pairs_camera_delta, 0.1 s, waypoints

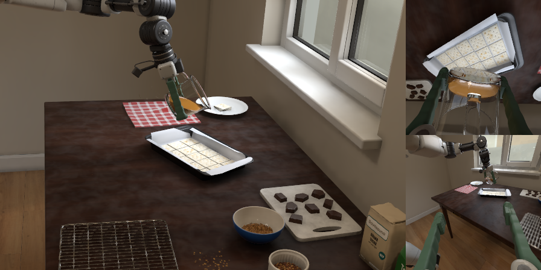R -589 -42 1256, 55 -14 83, 83 16 -53, 124. L -66 -82 1749, 29 87 39, -2 -40 92, 105. Camera 794, 6 -91 -40

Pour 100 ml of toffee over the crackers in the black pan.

R: position x=-1 y=+0 z=+0 | L: position x=-1 y=-2 z=-1 rotation rx=+0.0 ry=+0.0 rz=-0.1 grip=-9
